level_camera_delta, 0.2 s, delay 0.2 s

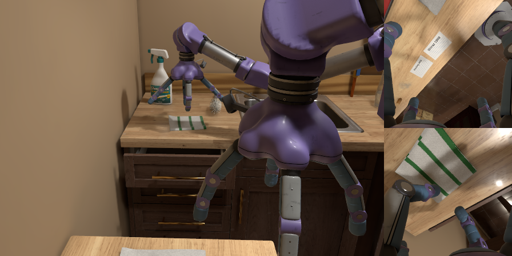R -19 443 1306, 0 100 0, 11 0 -99, 45, tips 0 -32 179, 146 0 157, 0 32 179, -146 0 157. L 123 307 402, 0 100 0, 14 0 99, 195, tips 0 110 179, 110 0 179, 0 -110 179, -110 0 179. Camera 1456, 0 39 92, 100 0 0

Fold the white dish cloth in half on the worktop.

R505554479500500500501t500500500i500500500m500500499r500500500 L500500500
